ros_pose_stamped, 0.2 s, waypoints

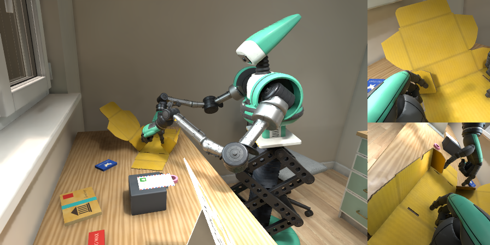R 555 -123 15, 0 0 -100, 0 100 0, 58, tips 16 -3 124, 15 97 125, 6 44 74, -10 40 66, -22 39 59. L 580 71 58, -3 -41 -91, -100 6 1, 56, tips 14 2 124, 15 -95 125, 6 -44 74, -9 -41 66, -21 -39 59. Base. Camera 408 1104 495, 2 -95 -31, -100 -3 5
right_pose: {position: {x: 0.5550, y: -0.1226, z: 0.0155}, orientation: {x: 0.000, y: -1.000, z: -0.001, w: 0.000}}
right_gripper: {position: 0.0581}
right_thumb: {thumb_x: 0.0155, thumb_y: -0.0027, thumb_z: 0.1238}
right_index: {index_x: 0.0149, index_y: 0.0968, index_z: 0.1248}
right_middle: {middle_x: 0.0060, middle_y: 0.0439, middle_z: 0.0738}
right_ring: {ring_x: -0.0097, ring_y: 0.0399, ring_z: 0.0660}
right_little: {little_x: -0.0218, little_y: 0.0395, little_z: 0.0593}
left_pose: {position: {x: 0.5796, y: 0.0712, z: 0.0576}, orientation: {x: 0.672, y: -0.710, z: 0.142, w: 0.157}}
left_gripper: {position: 0.0565}
left_thumb: {thumb_x: 0.0145, thumb_y: 0.0022, thumb_z: 0.1243}
left_index: {index_x: 0.0153, index_y: -0.0950, index_z: 0.1255}
left_middle: {middle_x: 0.0062, middle_y: -0.0436, middle_z: 0.0743}
left_ring: {ring_x: -0.0095, ring_y: -0.0406, ring_z: 0.0664}
left_little: {little_x: -0.0213, little_y: -0.0393, little_z: 0.0594}
base: {forward: 0.0000, left: 0.0000, turn_left: 0.000}

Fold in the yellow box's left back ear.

right_pose: {position: {x: 0.5546, y: -0.1232, z: 0.0036}, orientation: {x: 0.005, y: -1.000, z: 0.002, w: 0.004}}
right_gripper: {position: 0.0431}
right_thumb: {thumb_x: 0.0099, thumb_y: 0.0003, thumb_z: 0.1239}
right_index: {index_x: 0.0169, index_y: 0.0950, index_z: 0.1254}
right_middle: {middle_x: 0.0061, middle_y: 0.0439, middle_z: 0.0730}
right_ring: {ring_x: -0.0105, ring_y: 0.0400, ring_z: 0.0659}
right_little: {little_x: -0.0216, little_y: 0.0395, little_z: 0.0593}
left_pose: {position: {x: 0.5828, y: 0.1272, z: 0.0562}, orientation: {x: 0.674, y: -0.708, z: 0.142, w: 0.158}}
left_gripper: {position: 0.0568}
left_thumb: {thumb_x: 0.0147, thumb_y: 0.0027, thumb_z: 0.1243}
left_index: {index_x: 0.0159, index_y: -0.0951, index_z: 0.1254}
left_middle: {middle_x: 0.0062, middle_y: -0.0432, middle_z: 0.0744}
left_ring: {ring_x: -0.0095, ring_y: -0.0406, ring_z: 0.0665}
left_little: {little_x: -0.0216, little_y: -0.0386, little_z: 0.0600}
base: {forward: 0.0002, left: 0.0000, turn_left: 0.000}
